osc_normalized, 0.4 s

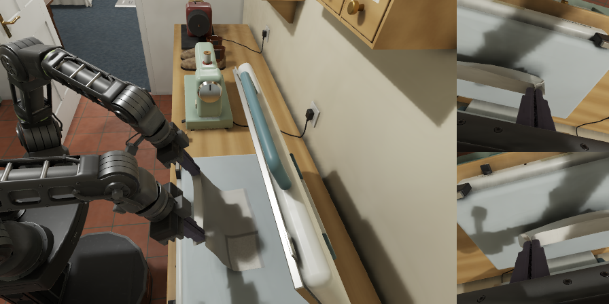R 571 -250 250, 49 1 -87, 0 100 1, 2. L 570 -49 249, 48 1 -88, -2 100 0, 2. Camera 572 -557 831, 13 70 -71, 99 -13 5

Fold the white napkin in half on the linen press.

[-0.123, -0.001, 0.511, 0.003, -0.104, -0.020, 0.97, -0.104, 0.005, 0.518, -0.008, -0.106, -0.038, 0.99]
